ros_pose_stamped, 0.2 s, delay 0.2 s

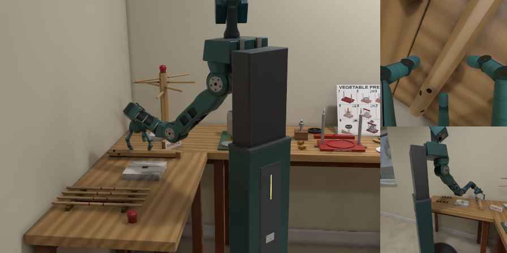R 648 33 69, 16 -19 -97, -64 73 -24, 87, tips 0 -52 153, 45 26 152, -45 26 152. Base. Camera -1249 1250 778, 75 -61 -27, -64 -77 -3
pose: {position: {x: 0.6480, y: 0.0334, z: 0.0686}, orientation: {x: -0.348, y: 0.929, z: -0.116, w: 0.042}}
gripper: {position: 0.0869}
thumb: {thumb_x: 0.0000, thumb_y: -0.0518, thumb_z: 0.1525}
index: {index_x: 0.0448, index_y: 0.0259, index_z: 0.1524}
middle: {middle_x: -0.0448, middle_y: 0.0258, middle_z: 0.1524}
base: {forward: 0.0000, left: 0.0000, turn_left: 0.000}

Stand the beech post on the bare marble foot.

pose: {position: {x: 0.6498, y: 0.0266, z: 0.0324}, orientation: {x: -0.348, y: 0.929, z: -0.116, w: 0.042}}
gripper: {position: 0.0876}
thumb: {thumb_x: 0.0000, thumb_y: -0.0513, thumb_z: 0.1528}
index: {index_x: 0.0454, index_y: 0.0260, index_z: 0.1525}
middle: {middle_x: -0.0454, middle_y: 0.0260, middle_z: 0.1525}
base: {forward: -0.0003, left: 0.0000, turn_left: 0.000}
